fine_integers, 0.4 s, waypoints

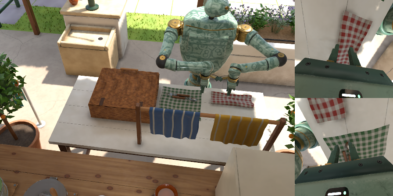R 377 -6 111, -1 1 -100, 100 0 -1, 30. L 380 174 114, -1 0 -100, -100 0 1, 30. Base. Camera 1771 -194 1474, -67 -10 -73, -14 99 0
37681,-560,11067,-22139,-22087,14,2981,38024,17447,11379,22208,-22102,-33,3042,0,0,0

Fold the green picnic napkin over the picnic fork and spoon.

37636,-509,11097,-22146,-22096,19,2981,37978,17527,11397,22207,-22100,-15,3042,14,-8757,-14
